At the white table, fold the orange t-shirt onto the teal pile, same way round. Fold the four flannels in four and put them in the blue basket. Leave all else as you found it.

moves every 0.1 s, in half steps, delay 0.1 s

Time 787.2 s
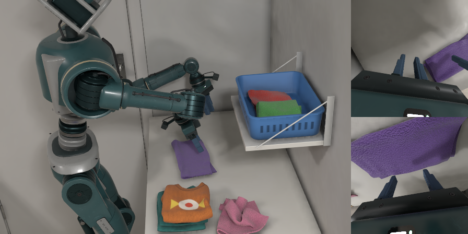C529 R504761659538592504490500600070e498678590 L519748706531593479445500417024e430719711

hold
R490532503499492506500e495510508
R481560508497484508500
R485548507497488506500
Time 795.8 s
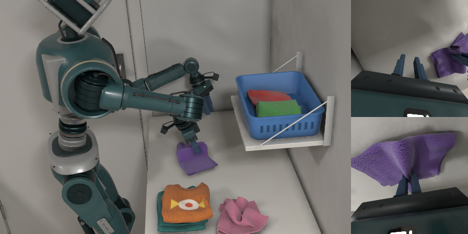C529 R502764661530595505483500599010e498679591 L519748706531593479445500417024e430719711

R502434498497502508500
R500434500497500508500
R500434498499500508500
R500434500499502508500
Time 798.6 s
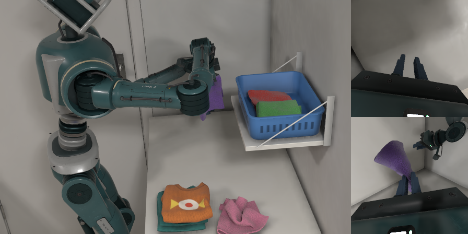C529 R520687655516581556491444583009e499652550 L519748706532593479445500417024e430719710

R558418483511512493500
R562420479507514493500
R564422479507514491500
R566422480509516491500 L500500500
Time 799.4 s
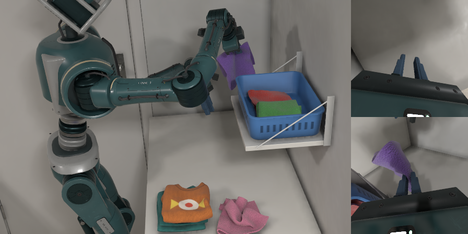C529 R547654647538570560498435576009e498643549 L519748706531593479445500417024e430719710

R539454485507510489500e496482498
R523476492
R508492497
hold
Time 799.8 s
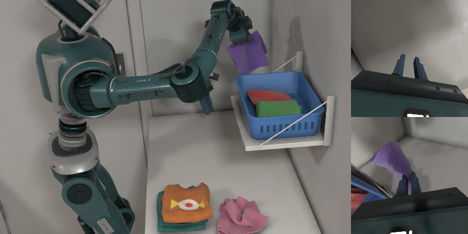C529 R552648645544566560498433575009e498640549 L519749706531593479445500417024e430719710

hold
hold
hold
hold
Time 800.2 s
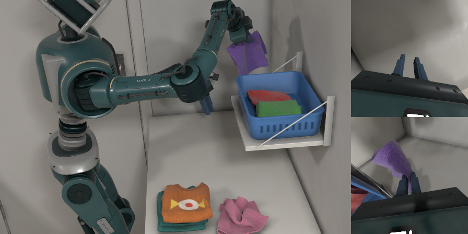C529 R552648645544566560498433575009e498640549 L519748706531593479445500417024e430719710

hold
hold
R507500493
R513502485502498502500
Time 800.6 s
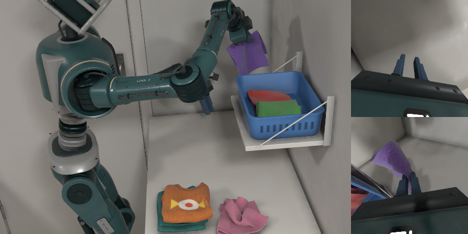C529 R553648644544566560498434575009e498640549 L519748706531593479445500417024e430719710

R520504474499494506500
R527506466499492510500
R527506462499492510500
R525508462499492510500
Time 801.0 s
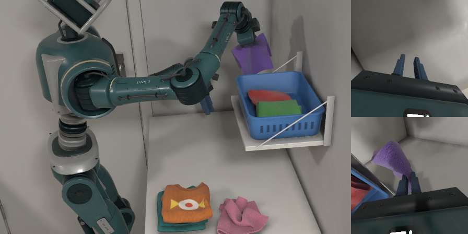C529 R558649637537569562498434575009e497642548 L519749706531593479445500417024e430719710

R524508460497492510500
R522508460497492510500
R518512457499490510500
R514512457499492510500
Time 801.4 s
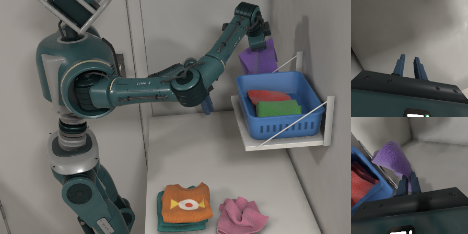C529 R562651630528572563498435576009e498644548 L519749706531593479445500417024e430719710

R512512453499494508500
R510512455502496504500e494502481
R510514455504498502500
R508514455504498502500
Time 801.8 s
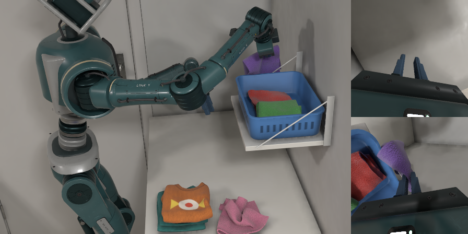C529 R564654620523573564498434575009e496645544 L519748706531593479445500417024e430719710

R506516454504498504500
R506518454
R508518455
R508518457
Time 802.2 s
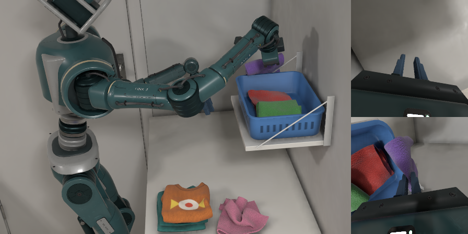C529 R566657611522572566498433574009e494648540 L519749706531593479445500417024e430719710

R508522457
R508522457
R508522457
R506524458498500500500
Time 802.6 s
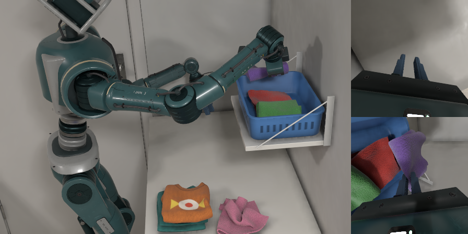C529 R567662602521572566498433574009e492650536 L519748706531593479445500417024e430719710

R506526456496500500500
R506526458494500499500
R503522466494500501500e493496489
R502516476
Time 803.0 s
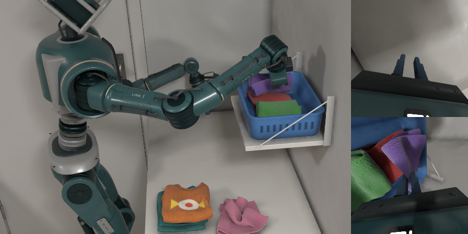C529 R568667593521575563498436577009e491651533 L519748706531593479445500417024e430719710

R501508488498500500500
hold
hold
hold
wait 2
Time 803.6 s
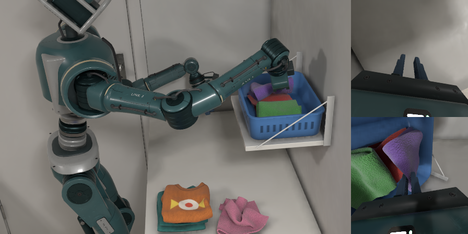C529 R568668592521575562498437577009e490651533 L519749706531593479445500417024e430719710

R500500498
R500504496
R501508494498500500500
R501510494
R501510494
R501512494498502500500
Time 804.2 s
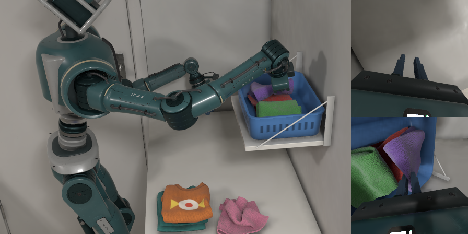C529 R568670591521576561498438578009e490652532 L519749706531593479445500417024e430719710

R501510494
R500510496498500498500
R500512498498500498500
R500514500
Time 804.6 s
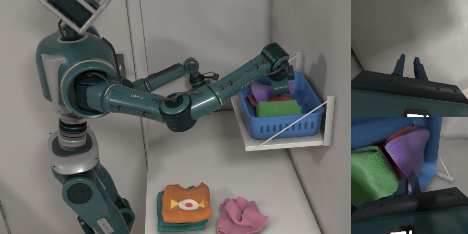C529 R569672590523576560498438579009e489653531 L519748706531593479445500417024e430719710

R500514500498502500500
R500512498
R500510498498500498500
R500510500498500498500
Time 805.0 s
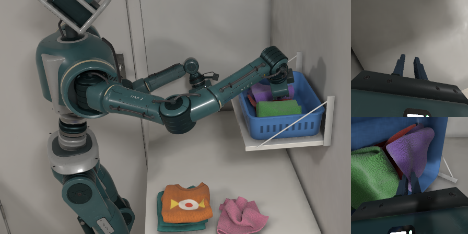C529 R569675589524577559498439579009e489654530 L519748706531593479445500417024e430719710

R500508500
hold
hold
hold
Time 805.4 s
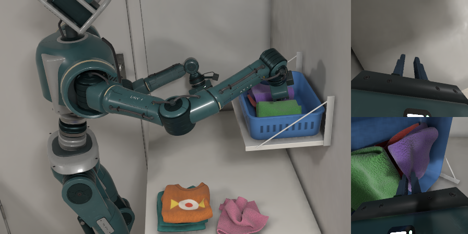C529 R569676589524577559498440580009e488654530 L519748706531593479445500417024e430719710

R500496498498500500521
R500494498498502500500
R500494498
hold
hold
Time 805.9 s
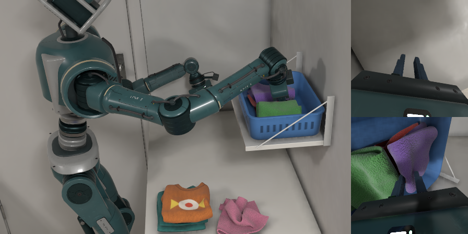C529 R569675589525578558498440580030e488654530 L519748706531593479445500417024e430719710

hold
hold
R499488494498500500500
R499476486494498499500
R496460480490498499500
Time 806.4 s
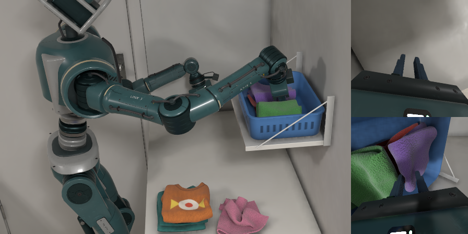C529 R569673588525578557498442581030e489652530 L519749706531593479445500417024e430719710

R494450479484500499500
R489444485476502496500
R487446491470502493500
R484446497466502493500
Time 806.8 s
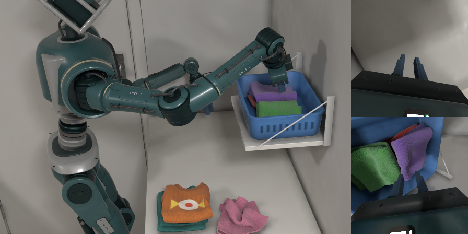C529 R566661584528587542497458591030e489646532 L519749706531593479445500417024e430719710

R482446496466502493500e501454514
R478446500467504491500
R474448502469504491500
R478458504474502494500
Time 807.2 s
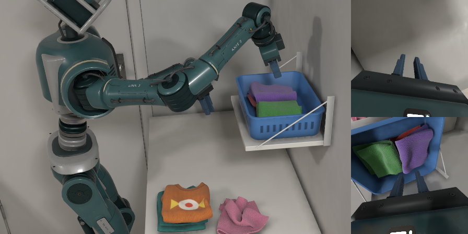C529 R562651584533592522497477597030e490637535 L519749706531593479445500417024e430719710

R484470505482502496500
R492484503490500499500
R496494502496500500500
R500500500
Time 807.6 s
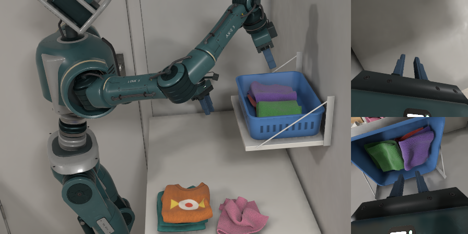C529 R560646585535593514497486599030e490634537 L519748706531593479445500417024e430719710

hold
hold
hold
R481500506498502498516
R459500512496504496500
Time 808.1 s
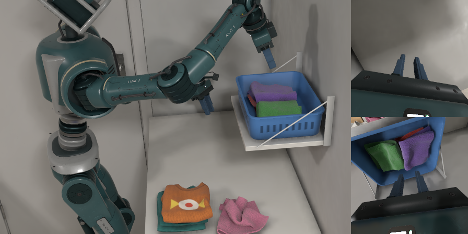C529 R559647585536592514498486599031e490634536 L519749706531593479445500417024e430719710

R432500518495506492500
R416500523493508491500
R407500526491510489500
R407500528489510489500e483490482
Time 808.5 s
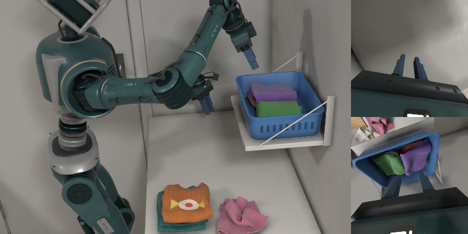C529 R540647590544590506503492600046e486635530 L519749706531593479445500417024e430719710

R407504528487512487500e487482491
R411508528487514485500e488470499
R427530530489514483500e494476503
R447552528492514481500e499484506
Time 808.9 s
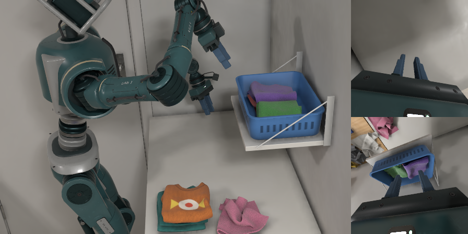C529 R525649595553584495511499599046e484630529 L519748706532593479445500417024e430719710

R466578523495512484500e501494506
R478588518497508488500
R485596513499506492500
R487598511499506492500
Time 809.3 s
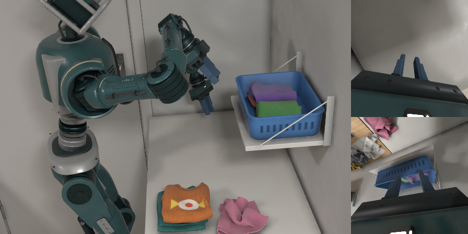C529 R519669599562578488519500598046e485632531 L519748706531593479445500417024e430719710

R491598509499506492500
R491598507499506492500
R494598505499506490500e524538524
R496598504499506490500e524538528
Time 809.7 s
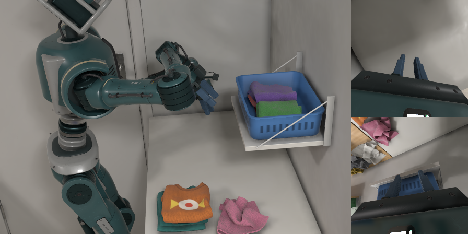C529 R518687601566574485523500597046e490640535 L519748706531593479445500417024e430719710

R498598502499508494500
R502600498500512498500
R509598493500514500500
R513598487502514502500
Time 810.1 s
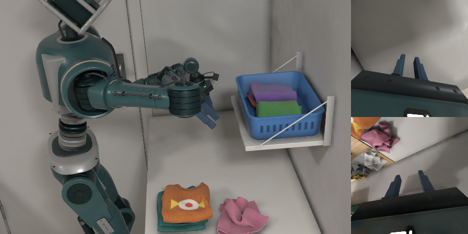C529 R518708600567572479530500595046e495650540 L519749706531593479445500417024e430719710

R517598483502514504500
R522598480501516506500
R526594478502516504500
R528594476502514504500
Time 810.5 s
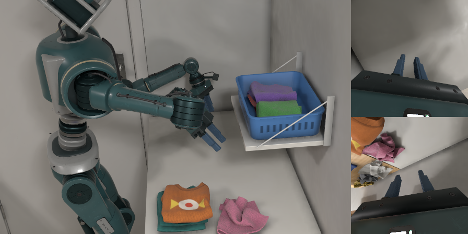C529 R523728596561574472541500591046e495660542 L519749706531593479445500417024e430719710

R532590475504514504500
R537588471504512504500
R545582470502510502500
R551572468502506502500
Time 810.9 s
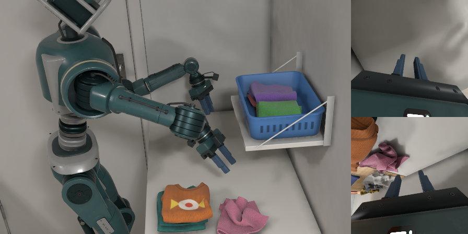C529 R531747591557576468549500587046e494668543 L519748706531593479445500417024e430719710

R547556472502504502500
R536538477
R519520490
R506506497
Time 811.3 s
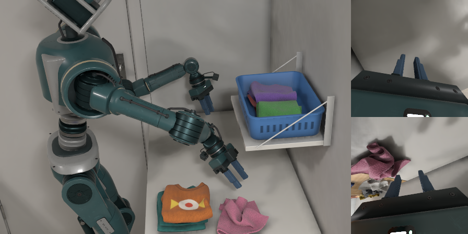C529 R538756586556576467551500586046e494672543 L519749706531593479445500417024e430719710

hold
hold
R505500494502494502487
R511502487502488504500
R518506477501480508500
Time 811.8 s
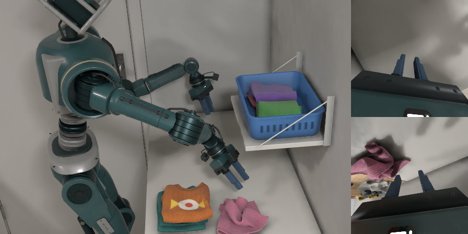C529 R539756585556577470548500588041e493671541 L519749706531593479445500417024e430719710

R522508474503474510500
R522512474505472510500
R520516480505472510500
R517524483503474510500
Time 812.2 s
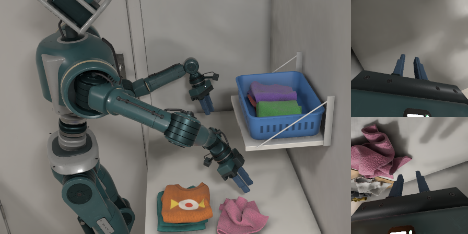C529 R543758580554582483529500596033e490668534 L519748706531593479445500417024e430719710

R515530485503478508500
R509540487503484506500
R507544491502488504500
R502540496500492504500
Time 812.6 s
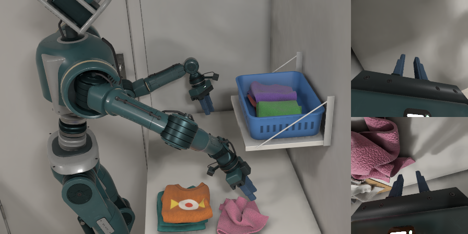C529 R546766577552585491517500599033e489670534 L519748706531593479445500417024e430719710

R502528498500496502500
R500516500
hold
hold
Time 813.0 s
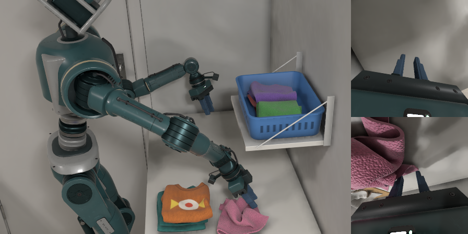C529 R546770577551586492515500599033e489671535 L519748706531593479445500417024e430719710

hold
R500500500
R500504500
R500506500
R500508500
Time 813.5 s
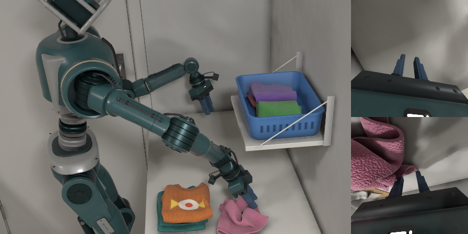C529 R546771577551586492515500599033e489672535 L519749706531593479445500417024e430719710

R500508500
R500508500
R500508500
R500508500
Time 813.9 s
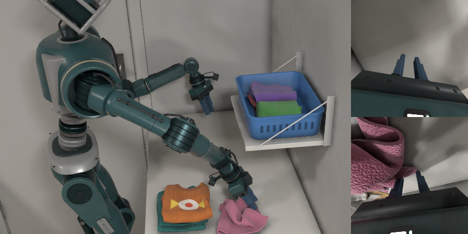C529 R546772577551586492515500599033e489673536 L519748706532593479445500417024e430719710

R500508500
hold
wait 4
R500506500502498502497
hold
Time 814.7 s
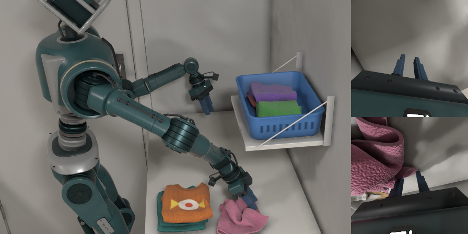C529 R546772577551586493514500599031e489673536 L519748706532593479445500417024e430719710

hold
R498506500500500500497
hold
R498508500500500500497
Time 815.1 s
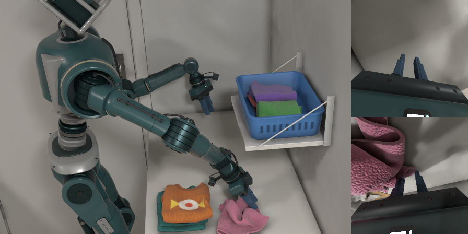C529 R546772577551586493514500599028e489673536 L519748706532593479445500417024e430719710

hold
R498506498500500502497
hold
R500508498500500502497
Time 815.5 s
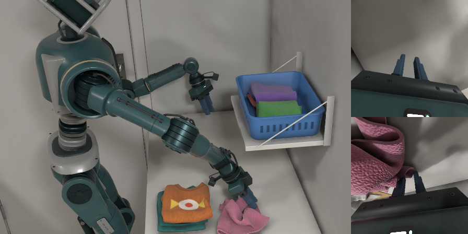C529 R546772577551586492514500599023e489673536 L519748706532593479445500417024e430719710

hold
R498508500500500500497
R498506500
R498506500500500502497
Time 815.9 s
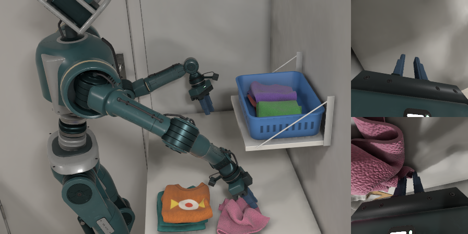C529 R546772577552585492515500599017e489673536 L519748706532593479445500417024e430719710

hold
R500508500500500502497
hold
R498508498502500500497
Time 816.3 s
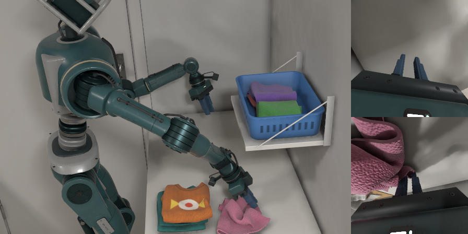C529 R546772577551586492515500599010e489673536 L519748706532593479445500417024e430719710

hold
R498506500500500502497
hold
hold
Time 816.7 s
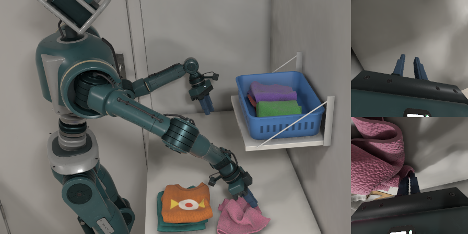C529 R546772577551586492515500599006e489673536 L519748706532593479445500417024e430719710

R498508498
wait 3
R501494508500502498490
R502482518499502494500
R506470541499504490500
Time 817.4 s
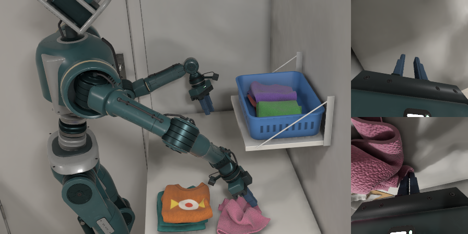C529 R547770579553584491516500599004e490673536 L519749706531593479445500417024e430719710

R507466557497506488500
R510472569497506486500
R510482571497506486500
R510486573497504488500
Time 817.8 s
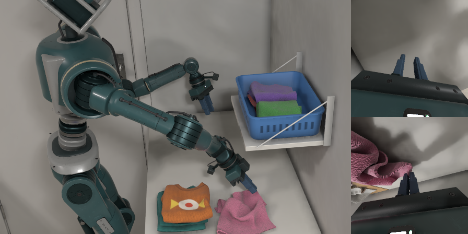C529 R548765594561578488520500598004e493675544 L519748706531593479445500417024e430719710

R510488573497504488500
R508486573497506488500
R504484571497506488500
R500480572499502490500e515504560
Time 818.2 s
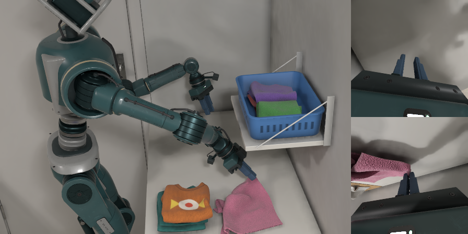C529 R550762607566573484523500597004e497678556 L519748706531593479445500417024e430719710

R498474572501498494500
R494468570498496496500
R490464565498496496500
R486460565500496496500
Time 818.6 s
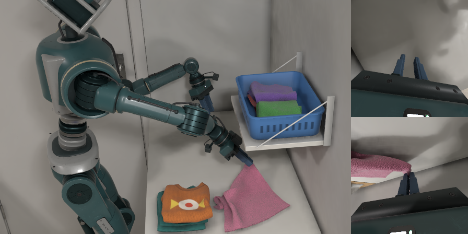C529 R548756622569571485521500598004e499678567 L519748706531593479445500417024e430719710

R485458561500496498500
R483456559498496498500
R481454559498496498500
R477454558502492498500
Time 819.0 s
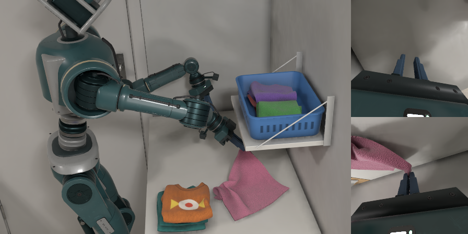C529 R545746634571569487518500598004e500675574 L519748706531593479445500417024e430719710

R475454554504486500500
R469452552506480503500
R464452549506478505500
R460454547508476505500e506472497
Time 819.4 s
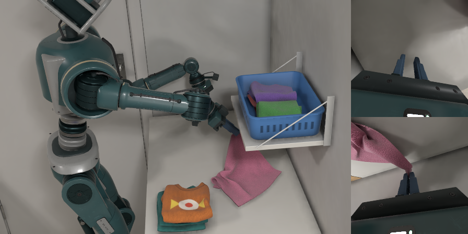C529 R537735646571571500503496600004e502671576 L519749706531593479445500417024e430719710

R456454544508476505500e506468499
R452454540508478505500
R451454538506478505500
R457462528506482505500
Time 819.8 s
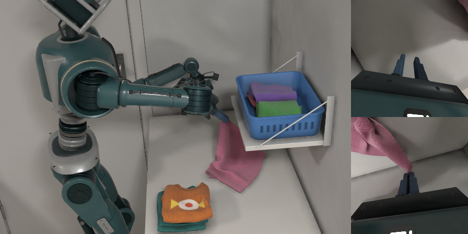C529 R529727654567573513489492599004e503665575 L519748706531593479445500417024e430719710

R470472518504488502500
R485486509
R494496503
R500500502500498500500
